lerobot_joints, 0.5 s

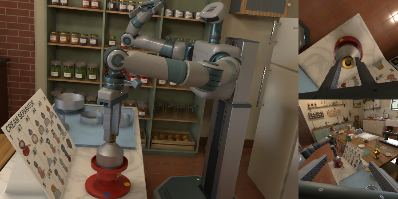R joints 94 30 -23 130 -94 91 61, 464 -52 598, 55 77 -33, 73 -63 -27, 128. L joints 95 55 -85 54 -93 99 145, 676 613 197, 0 0 -100, 56 83 0, 44. Torso joints 645. Base. Camera 801 1526 601, -25 -93 -28, -97 23 9
{"right_j1.pos": 93.5, "right_j2.pos": 29.8, "right_j3.pos": -22.8, "right_j4.pos": 130.1, "right_j5.pos": -94.4, "right_j6.pos": 91.2, "right_j7.pos": 61.1, "right_grip.pos": 100, "left_j1.pos": 94.9, "left_j2.pos": 55.2, "left_j3.pos": -84.6, "left_j4.pos": 54.3, "left_j5.pos": -93.2, "left_j6.pos": 99.1, "left_j7.pos": 144.8, "left_grip.pos": 34, "t1.pos": 645.2, "forward.pos": 0.0, "left.pos": 0.0, "turn_left.pos": 0.0}

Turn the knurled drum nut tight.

{"right_j1.pos": 93.5, "right_j2.pos": 29.8, "right_j3.pos": -22.8, "right_j4.pos": 130.0, "right_j5.pos": -94.5, "right_j6.pos": 91.2, "right_j7.pos": 61.0, "right_grip.pos": 100, "left_j1.pos": 94.9, "left_j2.pos": 55.1, "left_j3.pos": -84.6, "left_j4.pos": 54.1, "left_j5.pos": -93.2, "left_j6.pos": 99.2, "left_j7.pos": 136.1, "left_grip.pos": 18, "t1.pos": 645.2, "forward.pos": 0.0, "left.pos": -0.1, "turn_left.pos": 0.0}
